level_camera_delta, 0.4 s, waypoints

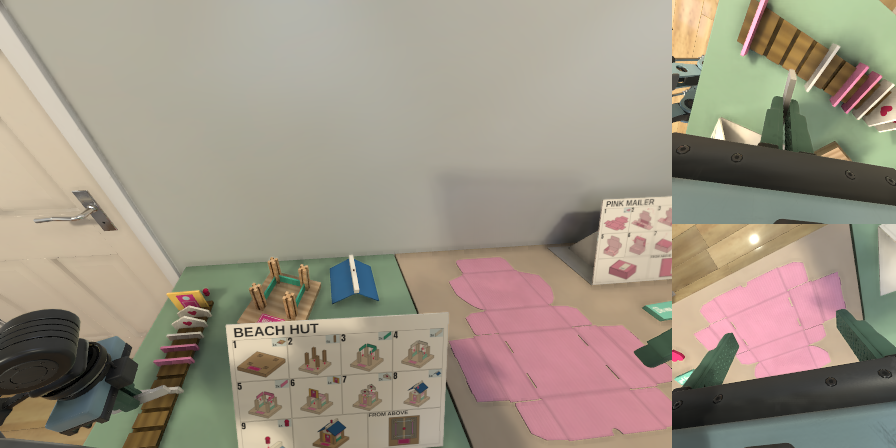R 489 330 124, 1 100 1, -100 1 10, 110. L -373 503 124, 0 100 0, -36 0 93, 5. Base. Head 5 38. Camera 662, 0 62 79, 100 0 0

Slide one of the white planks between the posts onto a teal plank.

R500500500 L588442598500466499495 B500500500
